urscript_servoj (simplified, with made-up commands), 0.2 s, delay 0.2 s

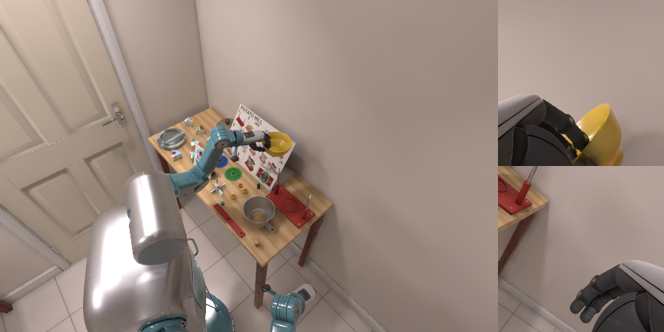R joints 50 46 -50 125 43 -82 43, 459 -165 177, -2 2 -100, 95 32 -2, 40, tips 16 20 124, 24 75 125, 7 75 125. L joints 34 34 16 129 29 -95 13, 505 396 367, 48 7 -88, -87 -13 -48, 0, tips 17 -41 123, 22 -56 122, 4 -55 120. Torso joints 341. Base. Camera 210 -393 1211, 18 63 -75, 96 -27 0
right: servoj([0.8742, 0.8010, -0.8654, 2.1781, 0.7447, -1.4358, 0.7490])
right: rq_move(148)
right: set_thumb([0.016, 0.020, 0.124])
right: set_index([0.024, 0.075, 0.125])
right: set_middle([0.007, 0.075, 0.125])
left: servoj([0.5968, 0.5851, 0.2832, 2.2481, 0.4991, -1.6523, 0.2188])
left: rq_move(255)
left: set_thumb([0.017, -0.041, 0.123])
left: set_index([0.022, -0.056, 0.122])
left: set_middle([0.004, -0.055, 0.120])
set_torso([0.341])
set_base([0.000, 0.000, 0.0000])

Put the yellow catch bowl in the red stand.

right: servoj([0.8766, 0.7966, -0.8679, 2.1785, 0.7418, -1.4411, 0.7511])
right: set_index([0.024, 0.074, 0.125])
left: servoj([0.5925, 0.5853, 0.2901, 2.2479, 0.5025, -1.6469, 0.2156])
left: set_thumb([0.018, -0.055, 0.118])
left: set_index([0.021, -0.046, 0.117])
left: set_middle([0.004, -0.049, 0.116])
set_base([0.006, -0.052, -0.0200])
